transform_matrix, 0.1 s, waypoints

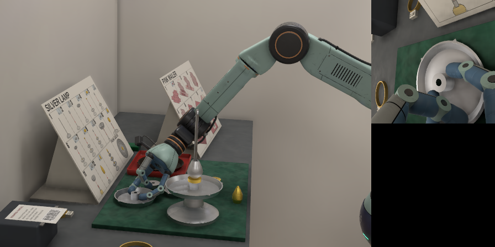R 685 99 41, 54 60 -59, -39 -45 -81, 38, tips 0 28 103, 23 13 146, -23 13 147. Base. Camera 406 1402 601, 11 -96 -27, -99 -12 4
matrix: 0.750 -0.388 0.536 0.685 -0.662 -0.446 0.603 0.099 0.005 -0.807 -0.591 0.041; gripper: 0.038; thumb: 0.000 0.028 0.103; index: 0.023 0.013 0.146; middle: -0.023 0.013 0.147
base: 0.000 0.000 0.000

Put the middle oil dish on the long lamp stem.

matrix: 0.749 -0.384 0.540 0.685 -0.663 -0.441 0.606 0.100 0.006 -0.812 -0.584 0.041; gripper: 0.029; thumb: 0.000 0.028 0.102; index: 0.017 0.010 0.147; middle: -0.017 0.010 0.148
